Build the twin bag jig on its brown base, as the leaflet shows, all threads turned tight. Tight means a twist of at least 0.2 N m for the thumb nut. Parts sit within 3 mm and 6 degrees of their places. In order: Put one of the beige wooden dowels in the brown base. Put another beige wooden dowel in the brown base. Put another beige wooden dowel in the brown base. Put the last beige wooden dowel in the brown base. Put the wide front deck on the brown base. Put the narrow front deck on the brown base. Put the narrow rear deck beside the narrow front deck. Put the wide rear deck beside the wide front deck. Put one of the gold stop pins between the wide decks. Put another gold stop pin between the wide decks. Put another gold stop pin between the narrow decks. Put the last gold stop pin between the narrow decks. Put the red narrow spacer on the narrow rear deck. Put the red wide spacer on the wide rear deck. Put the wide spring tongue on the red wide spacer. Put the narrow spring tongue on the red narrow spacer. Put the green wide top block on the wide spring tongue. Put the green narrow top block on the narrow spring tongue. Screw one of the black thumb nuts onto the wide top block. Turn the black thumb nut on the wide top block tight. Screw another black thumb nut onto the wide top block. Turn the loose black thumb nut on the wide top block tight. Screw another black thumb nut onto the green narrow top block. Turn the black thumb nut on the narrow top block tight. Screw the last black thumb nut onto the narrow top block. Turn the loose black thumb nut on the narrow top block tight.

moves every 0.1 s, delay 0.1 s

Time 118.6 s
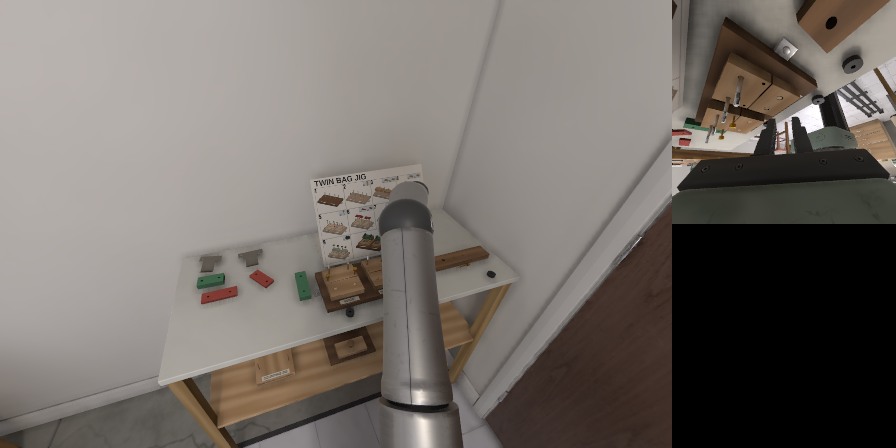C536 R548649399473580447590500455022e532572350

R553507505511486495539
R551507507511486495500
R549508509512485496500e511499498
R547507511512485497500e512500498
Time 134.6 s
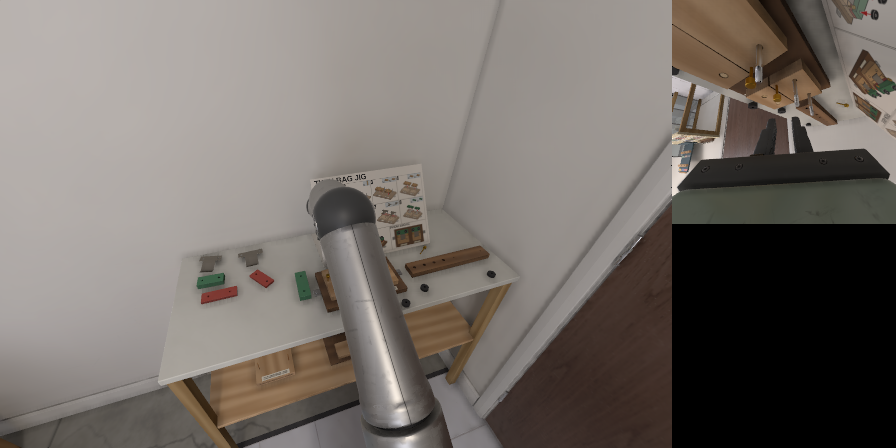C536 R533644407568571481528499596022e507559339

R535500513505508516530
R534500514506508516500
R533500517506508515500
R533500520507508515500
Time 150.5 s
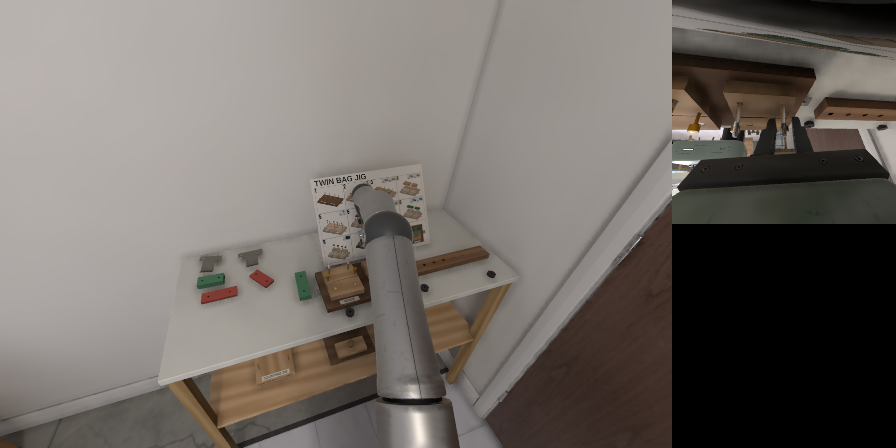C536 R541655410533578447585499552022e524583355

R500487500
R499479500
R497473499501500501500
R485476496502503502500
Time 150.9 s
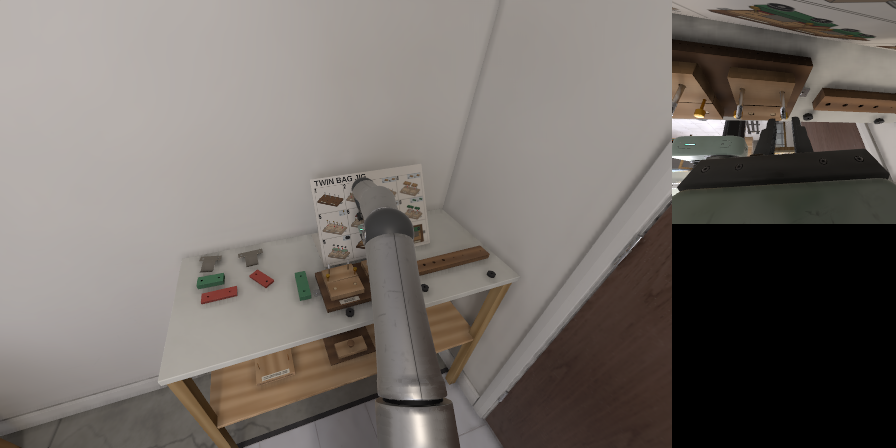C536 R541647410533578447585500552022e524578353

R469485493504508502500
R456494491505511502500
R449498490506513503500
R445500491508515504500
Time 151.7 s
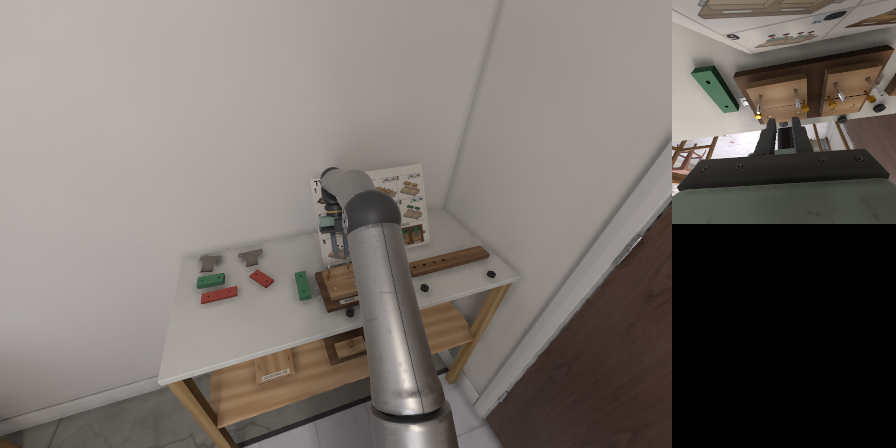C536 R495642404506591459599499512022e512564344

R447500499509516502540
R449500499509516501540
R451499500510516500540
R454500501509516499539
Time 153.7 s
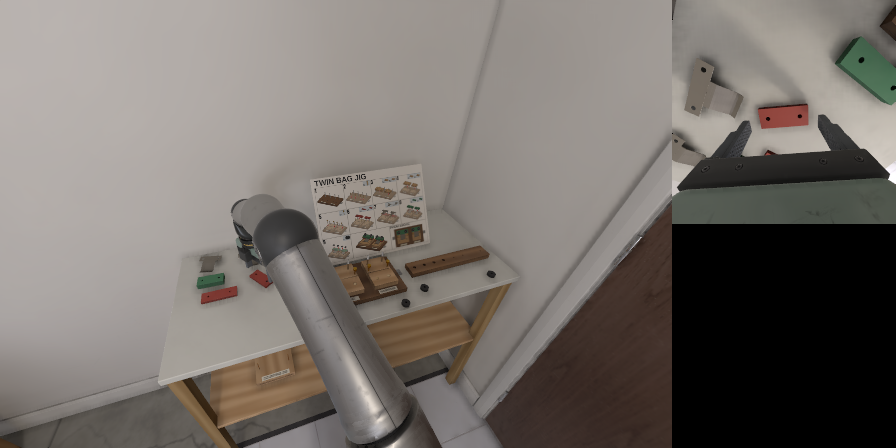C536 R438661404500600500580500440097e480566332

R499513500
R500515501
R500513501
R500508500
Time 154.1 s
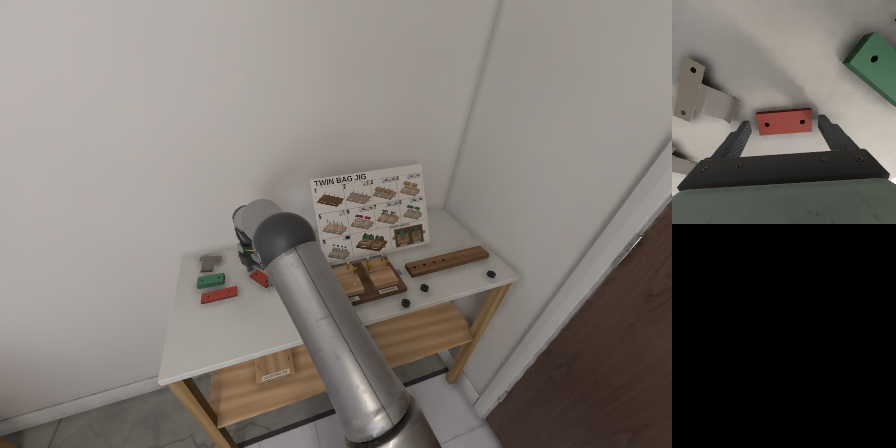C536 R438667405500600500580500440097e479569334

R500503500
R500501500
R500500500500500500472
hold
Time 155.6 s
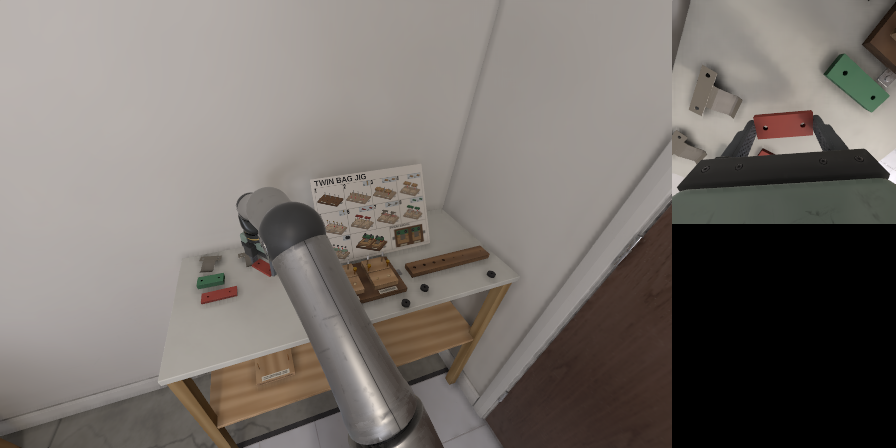C536 R446652405500600501584501446079e485560331

R542478505499488499500
R545484505499487499500
R547490505500486500500
R549494505500486500500
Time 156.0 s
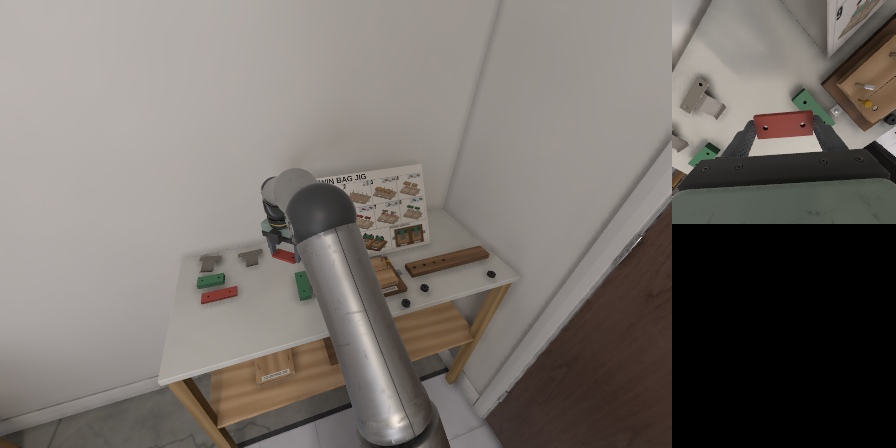C536 R466644407500600501594500465079e497552329

R549497506500486500500
R549499506500486500500
R550500505500486500500
R549500506500486500500
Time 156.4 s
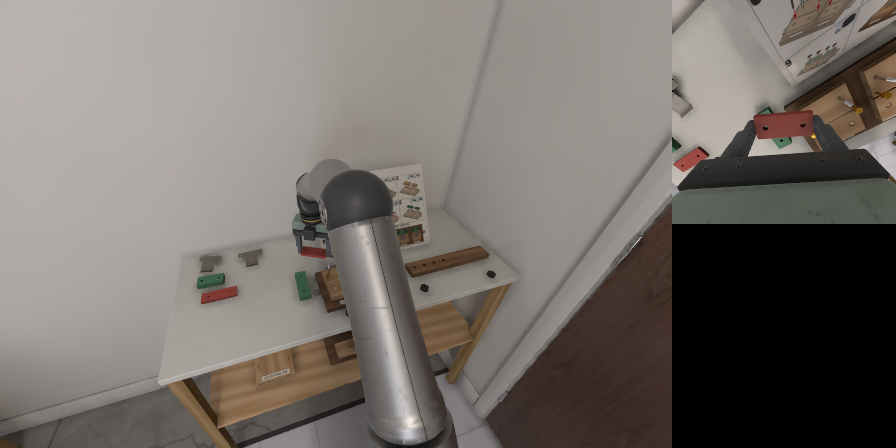C536 R488643410500600501599500486079e508548329

R549500506500486499500
R549500505500486499500
R549500505500486500500
R549500506500486500500
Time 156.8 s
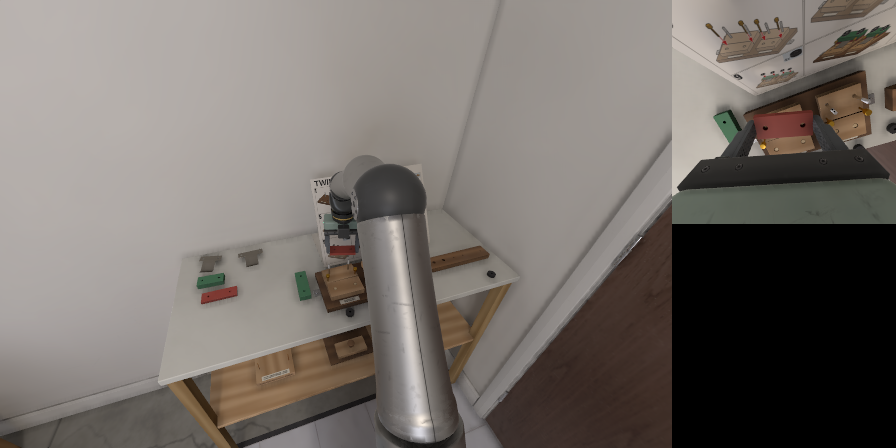C536 R513643412500600501599500511079e519547330

R548500506500486500500
R545501505500487500500
R534503503500491500500
R520504502500495500500
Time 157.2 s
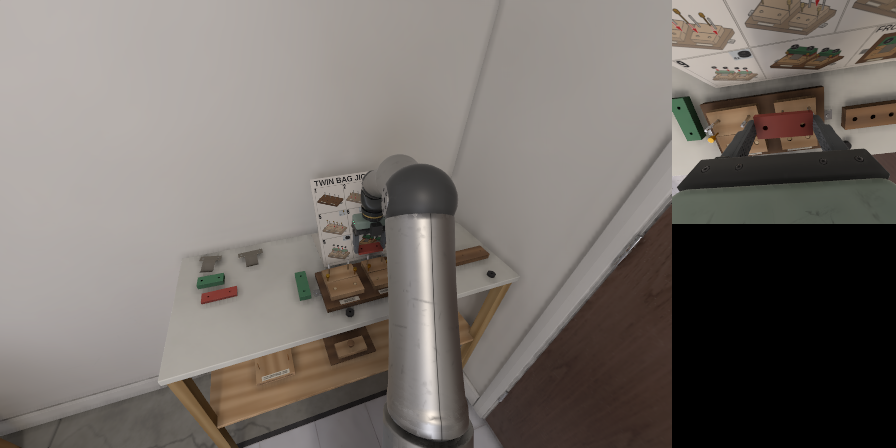C536 R530644414499600501596500528079e529548331

R508502501500497499500
hold
R499500500500500500500
R500500500
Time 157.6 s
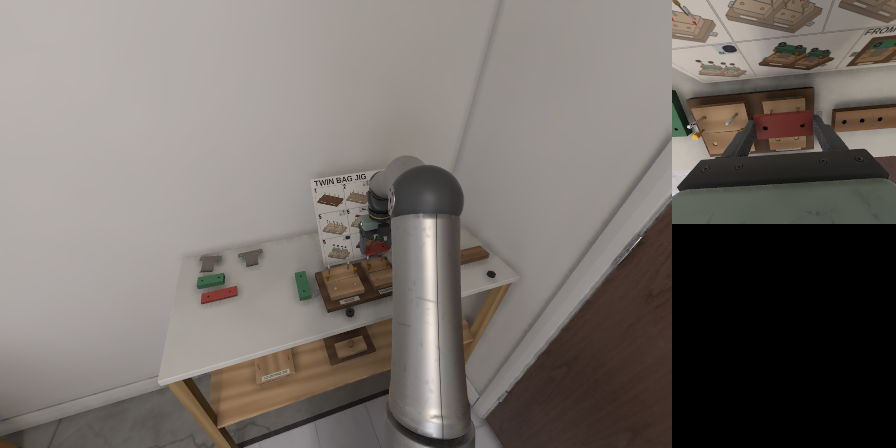C536 R531644414500600501596500529079e530548332

hold
R500501500
R500503500
R500504500
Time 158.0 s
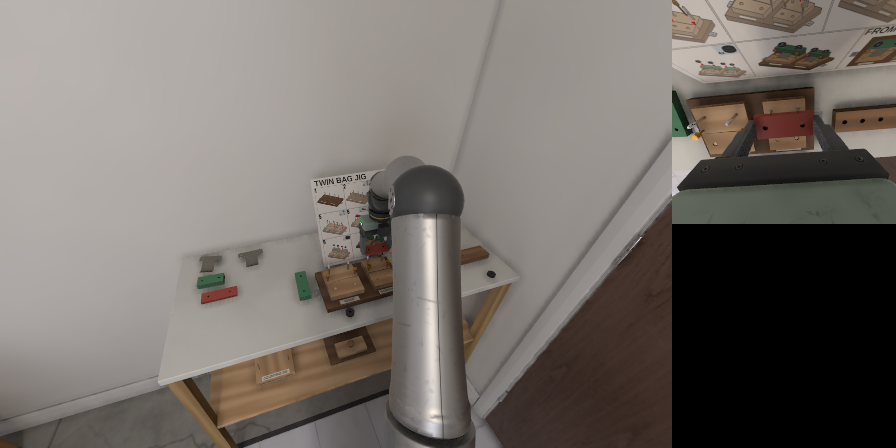C536 R531645414500600501596500529079e530548332

R500505500
R500505500
R501506500
R501506500
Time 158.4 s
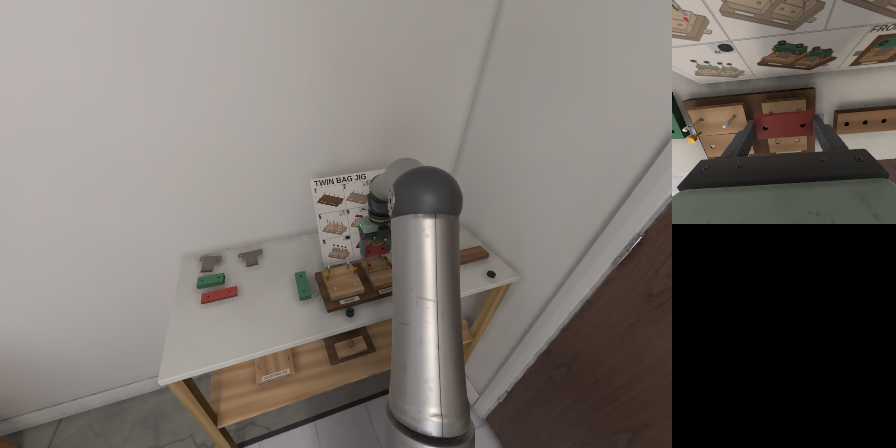C536 R532648414500600501596500529079e530549333

R500505500
R499505500
R500505500
R500506500
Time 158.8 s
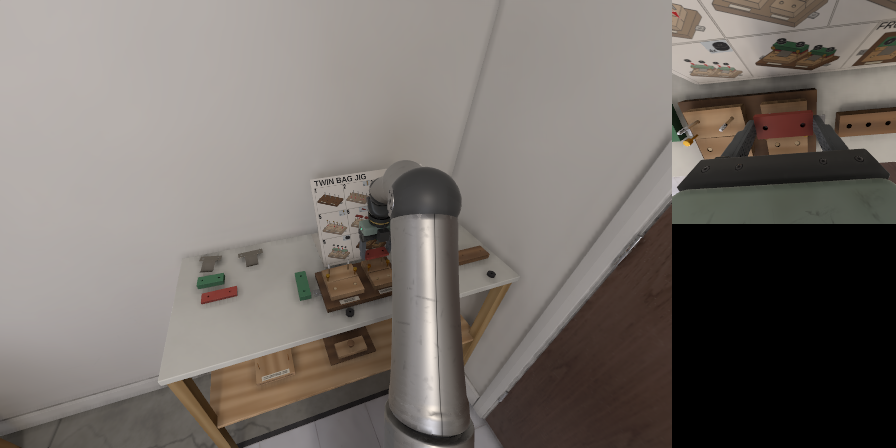C536 R532650414500600500596500529079e530550334

R500505500
R500505500
R500505500
R500506500
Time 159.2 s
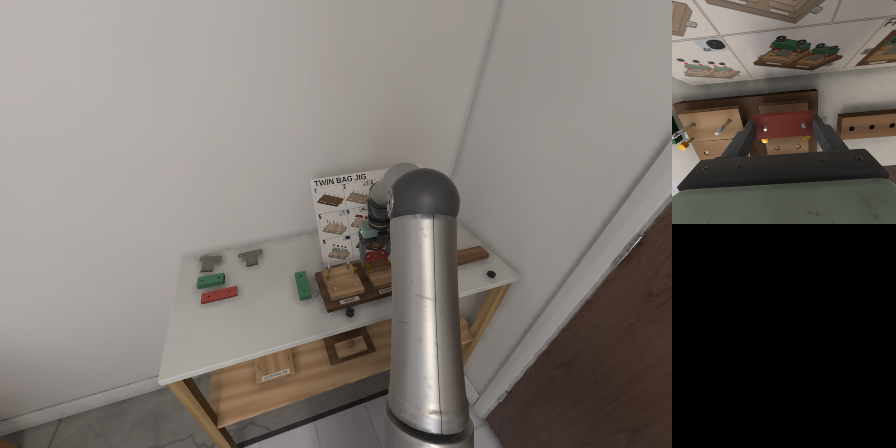C536 R532653414500600501596500529079e530551334

R500505500
R500505500
R500506500
R500506500
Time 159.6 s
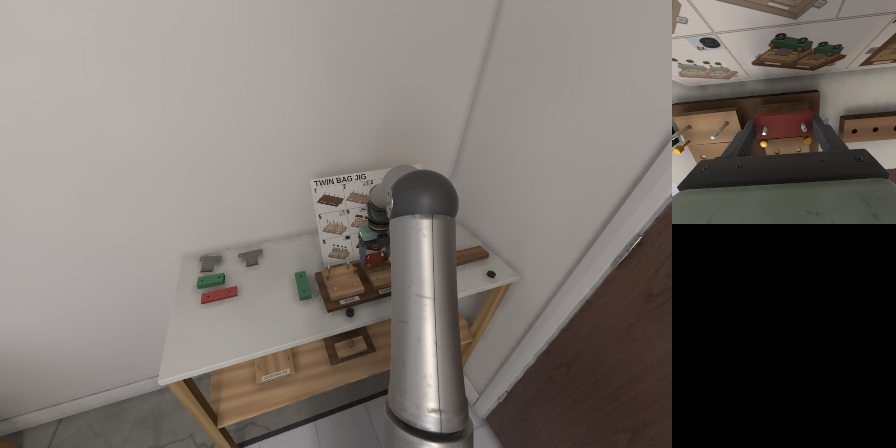C536 R532655414500600501596500529079e530552335

R500505500
R500505500
R500506500
R500505500
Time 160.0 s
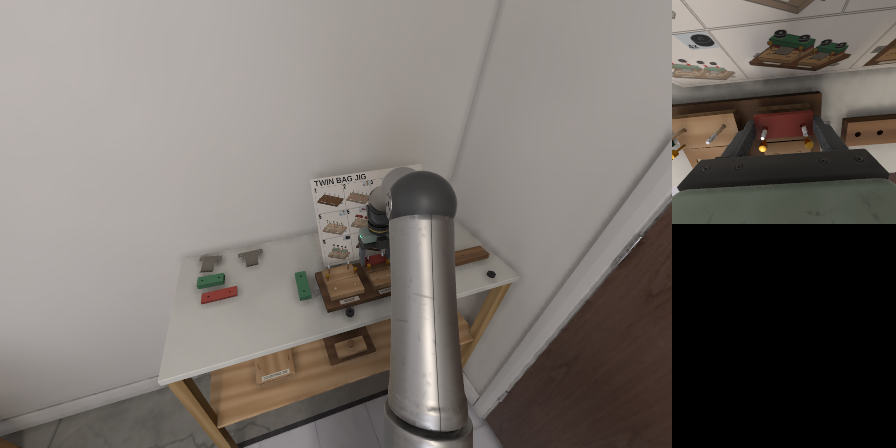C536 R532657414500600500596500529079e530553336

R500505500
R500504500
R500503500
hold
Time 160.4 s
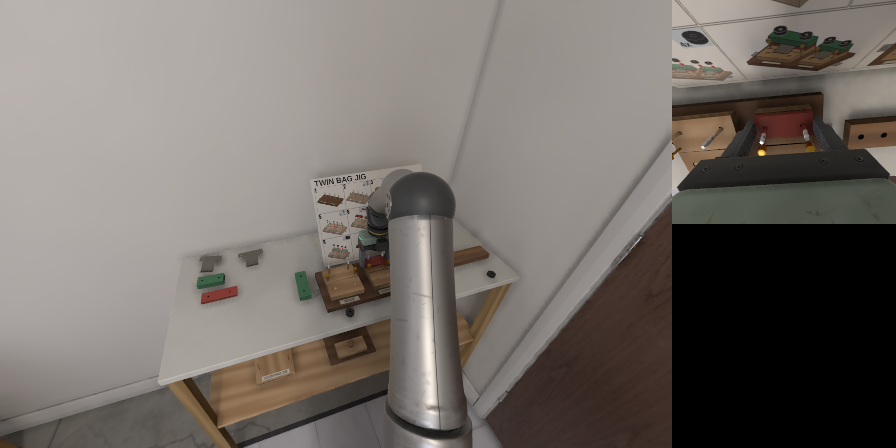C536 R532659414500600500596500529079e530553337

hold
R500500500
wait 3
R500500500500500500511
hold
hold
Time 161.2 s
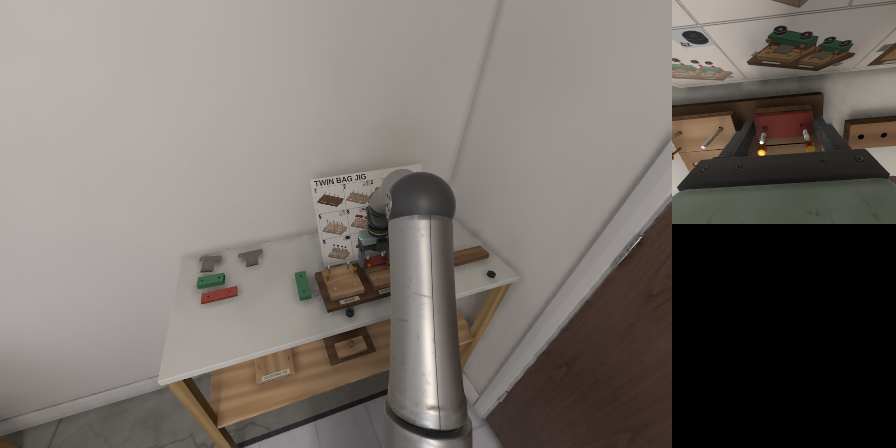C536 R532659414500600501596500529090e530553337

hold
R500498500
R500492500
R500484500
R500475500
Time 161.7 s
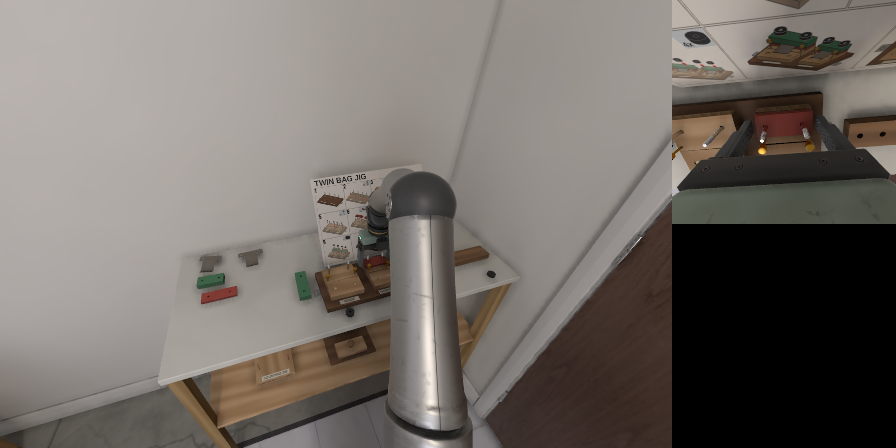C536 R532655414500600501596500529090e530552335

R496471499
R488474497
R475482495
R461492492
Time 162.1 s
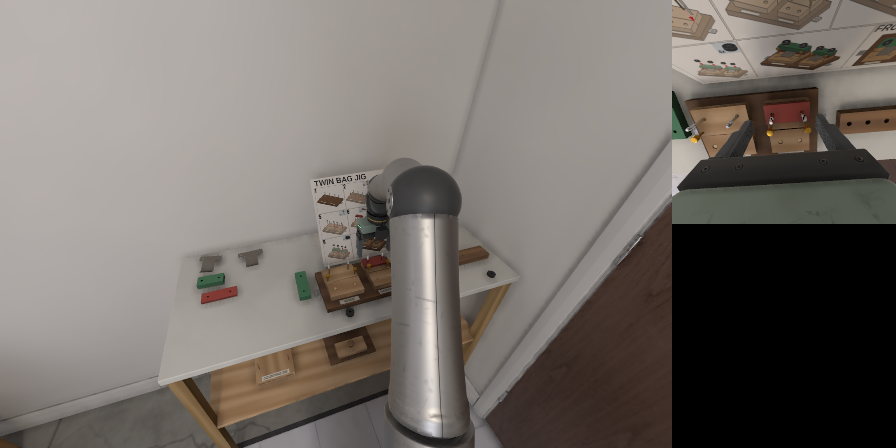C536 R526644413500600501596500529090e527547331

R450498489
R447500488
R447500488
R447501488
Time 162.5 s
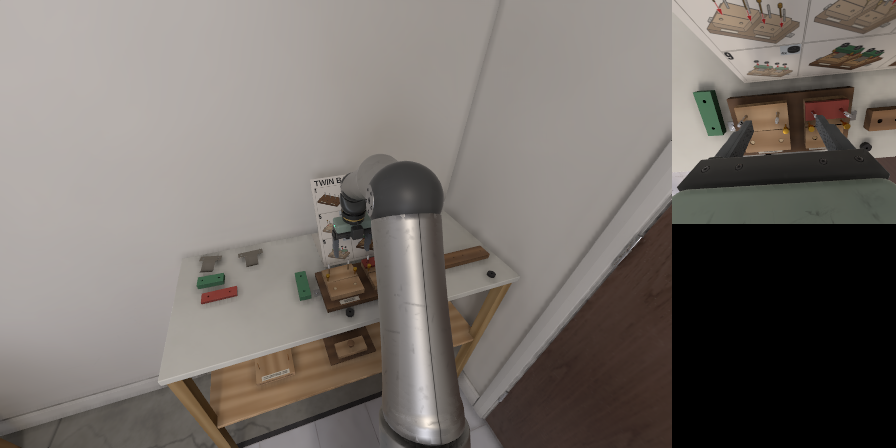C536 R503644408500600501596500529090e518545328

R447500489
R447500489
R447500488
R447500488
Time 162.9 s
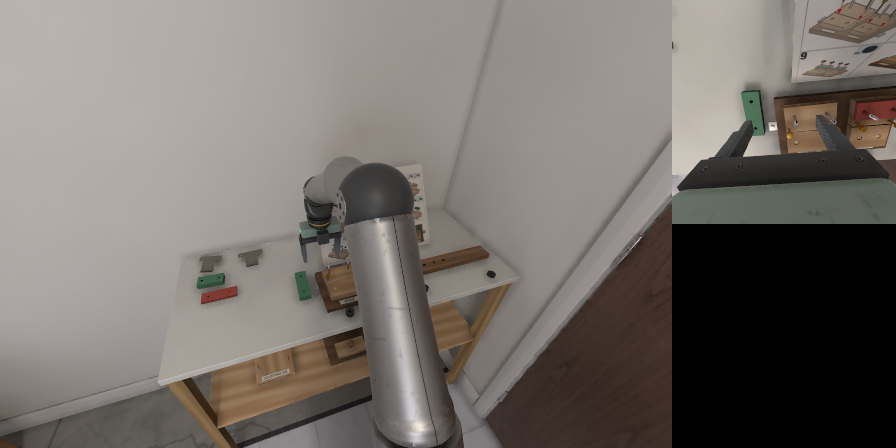C536 R482643404500600501596500529090e508546326

R448500488500500500520
R447500489
R447500488
R447501488
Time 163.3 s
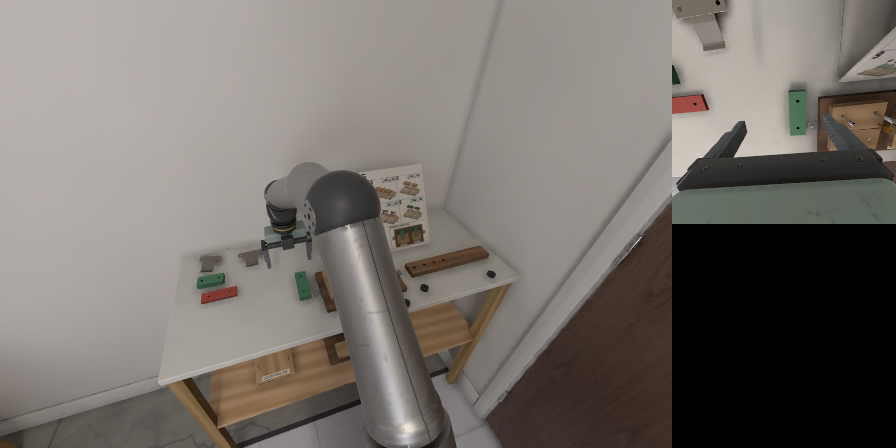C536 R458643399500600501596500529110e497549326

R447500488
R447501488
R448504489
R448509489
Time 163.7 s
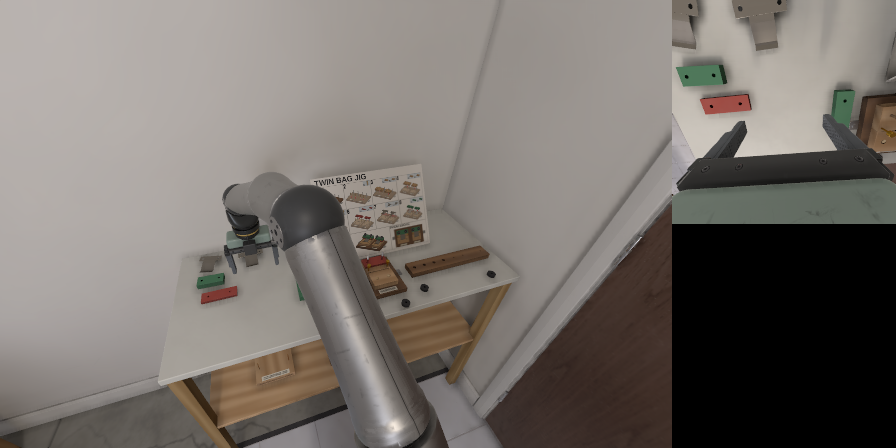C536 R432644393500600500596500529110e485556326

R451516489
R457525490
R466531493
R478529495
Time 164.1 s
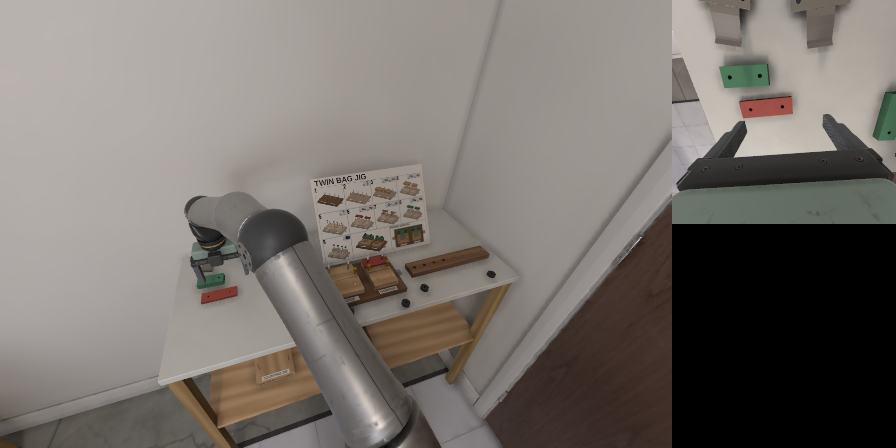C536 R414653389500600500596500529110e473567327

R489521498
R496510499
hold
R500500500
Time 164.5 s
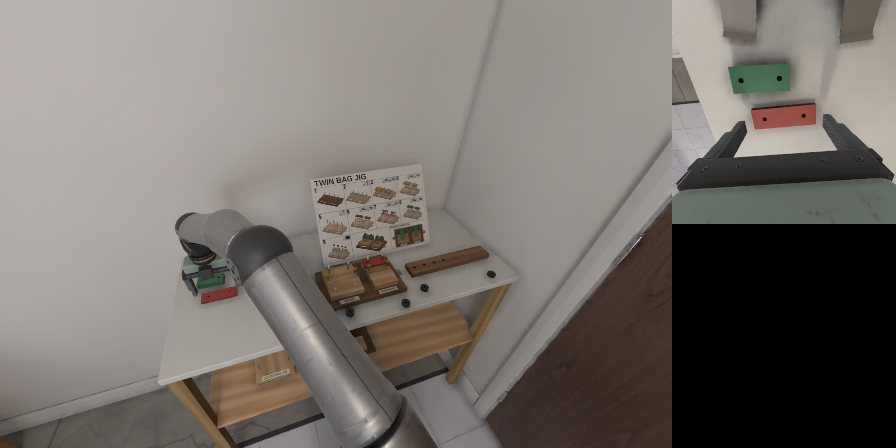C536 R409660388500600501596500529110e470571328

hold
R500502500
R500505500
R500510500
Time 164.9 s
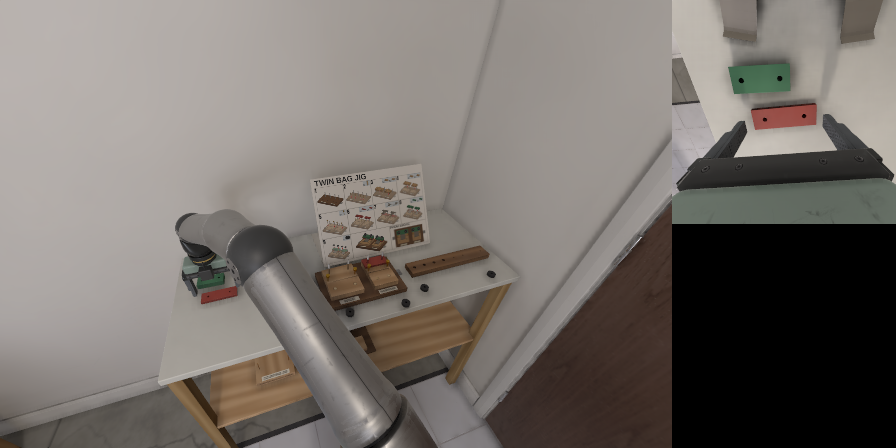C536 R409661388500600501596500529110e470571328

R500514501
R500514501
R500510500
R500505499
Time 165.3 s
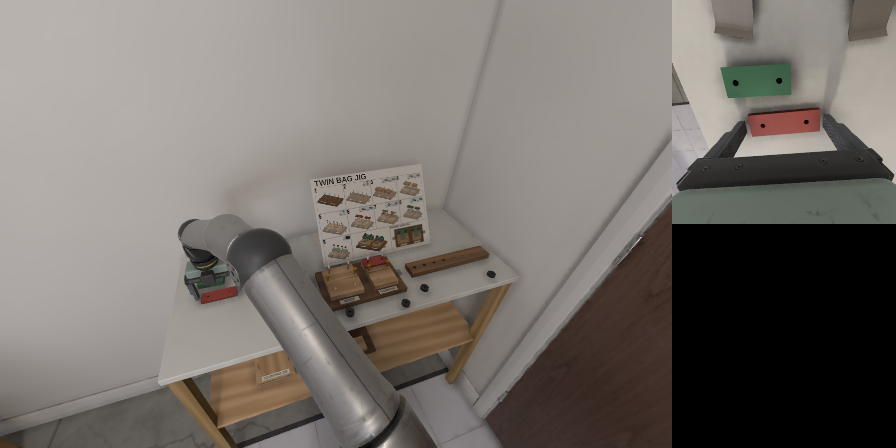C536 R409667388500600500596500529110e469574329

R500502500
hold
R500500500500500500482
hold
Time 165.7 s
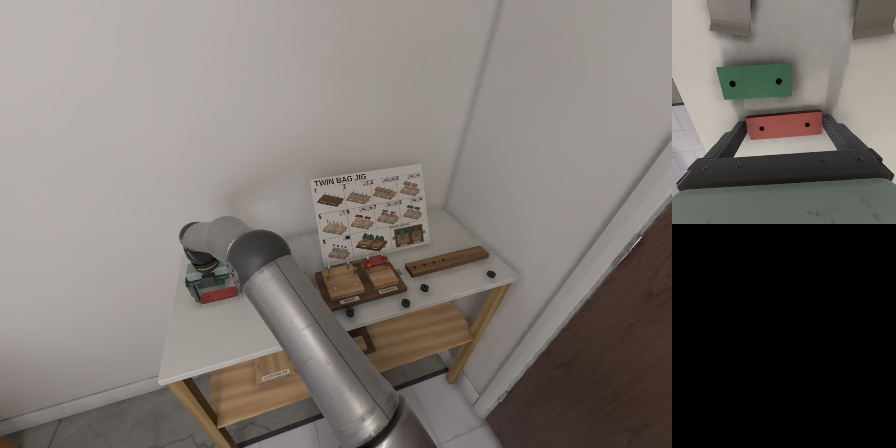C536 R409667388500600501596500529106e469574329

hold
hold
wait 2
R501492500
R503482501
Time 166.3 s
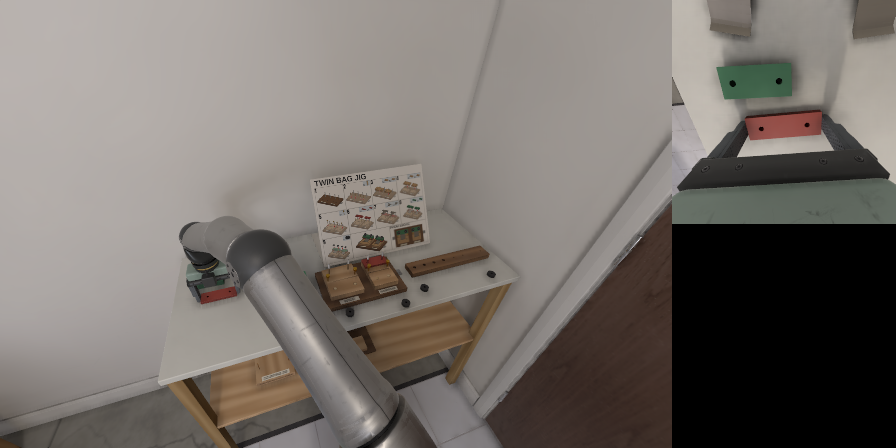C536 R409666388500600501596500529103e469573329

R510471502
R518464503
R527464505
R535470507
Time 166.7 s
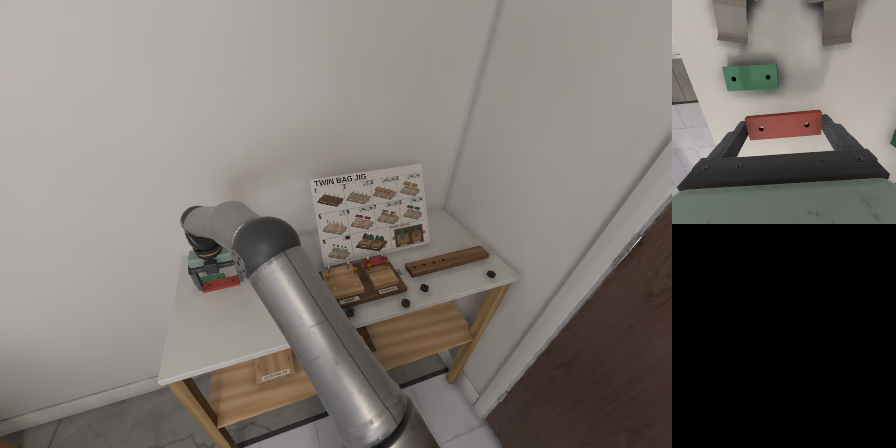C536 R417652389500600501596500529103e476563327

R542478508
R545484508
R547490509
R548494510
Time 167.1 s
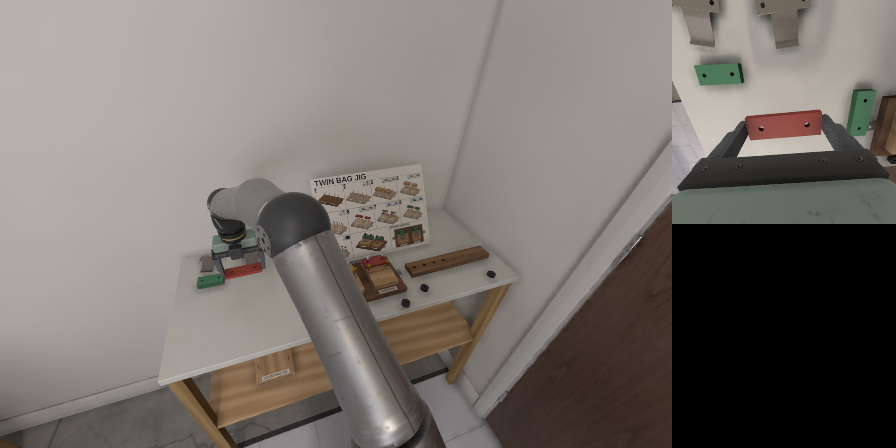C536 R437644393500600501596500529103e488553325

R548497509
R548499509
R548500509
R548500510
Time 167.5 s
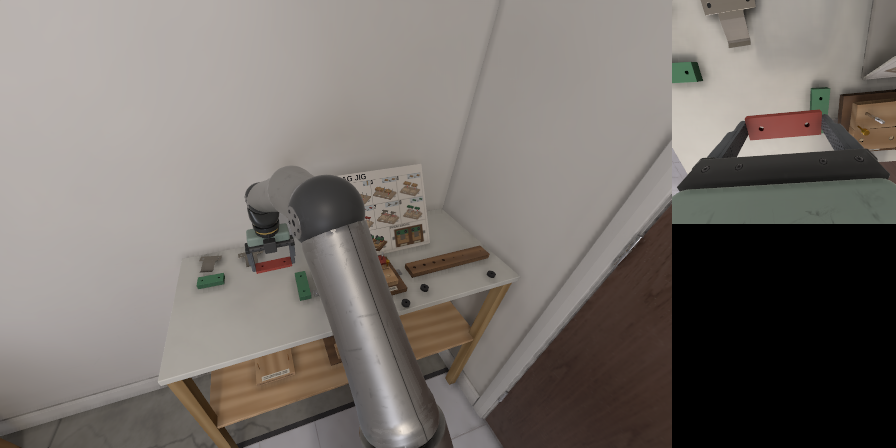C536 R458643397500600501596500529103e498547325

R549500509
R549500509
R549500510
R549500510
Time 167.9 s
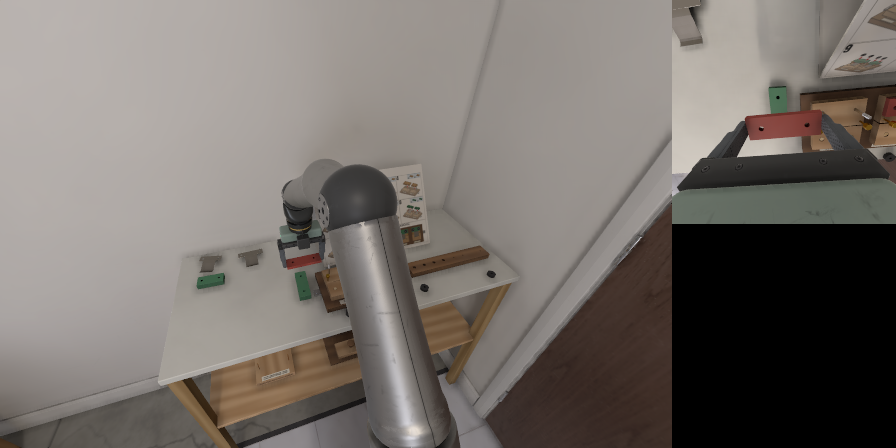C536 R480643401500600501596500529103e508544325

R548500509
R544501508
R532503506
R519503504
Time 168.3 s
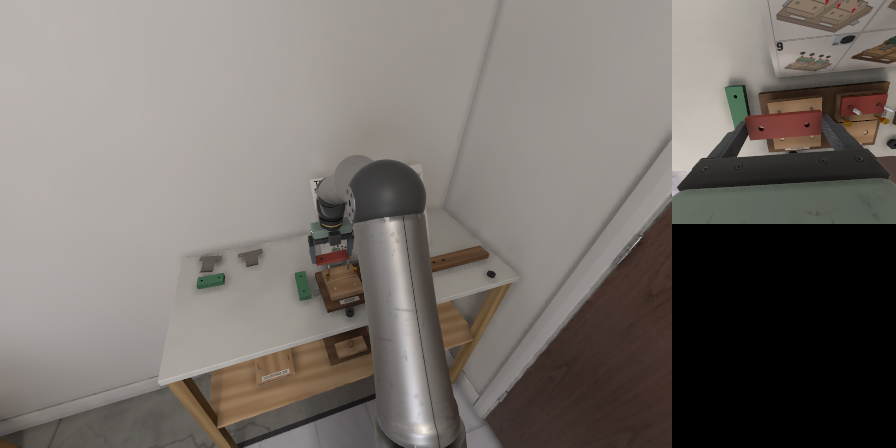C536 R500644405500600500596500529103e516544326

R508502502
hold
hold
hold
R500501500
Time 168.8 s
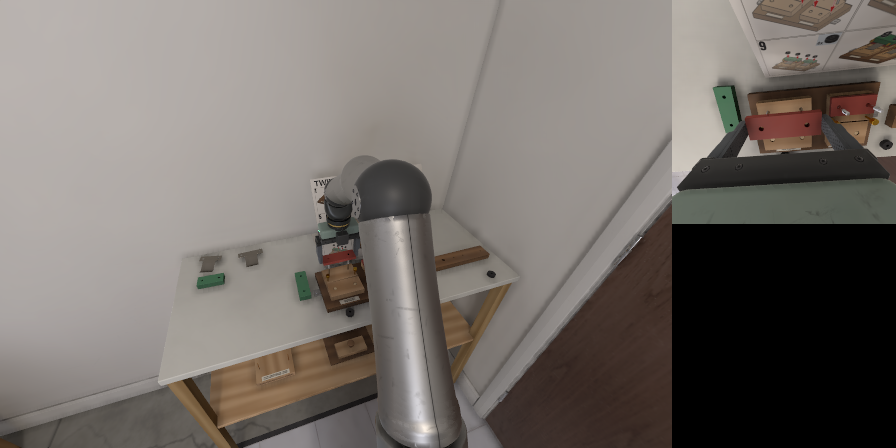C536 R501644405500600501596500529103e516544326

hold
R500502500
R501504500
R501505500
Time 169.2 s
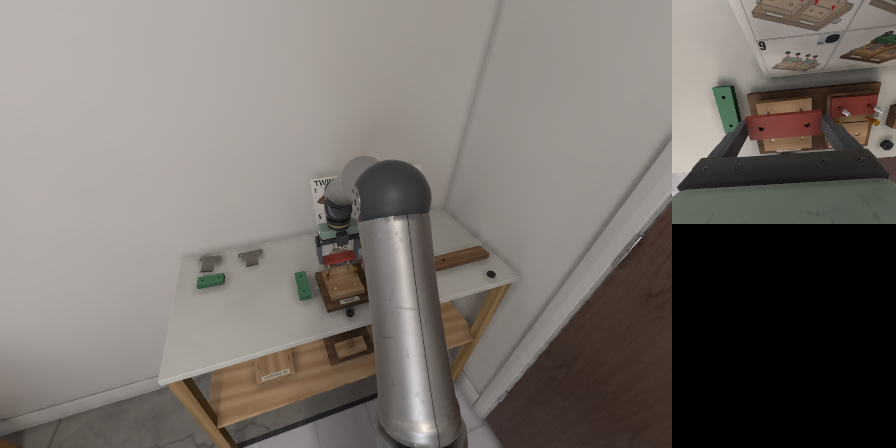C536 R501646405500600501596500529103e516544327

R500505500
R500505499
R500506500
R500505500
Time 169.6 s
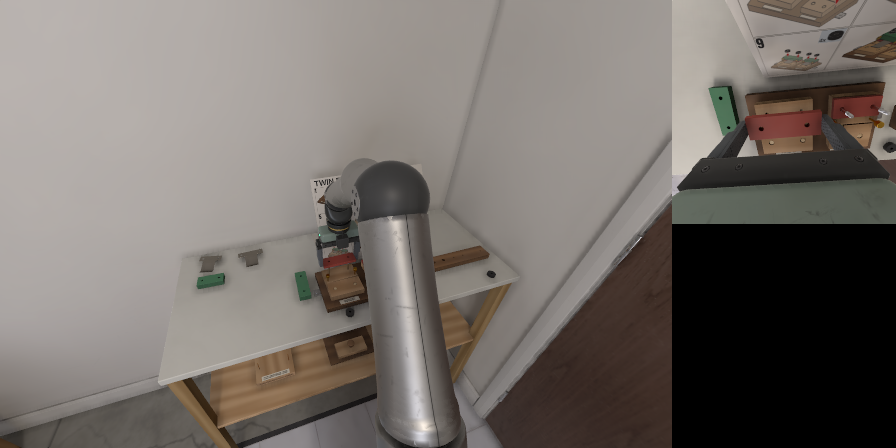C536 R501648405500600501596500529103e516545328

R500505500
R500505500
R500506500
R500506500
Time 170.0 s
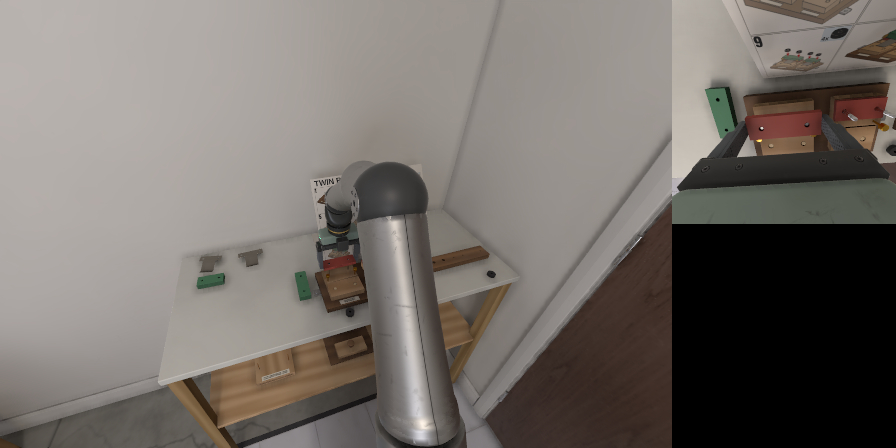C536 R501651405500600500596500529103e516546328

R500505500
R500505500
R500505500
R500505500
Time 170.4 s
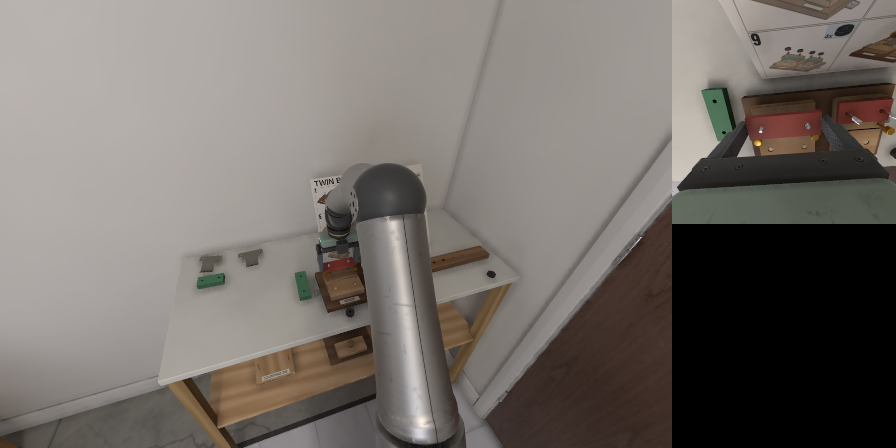C536 R501653405500600501596500529103e516547329

R500505500
R500505500
R500506500
R500506500
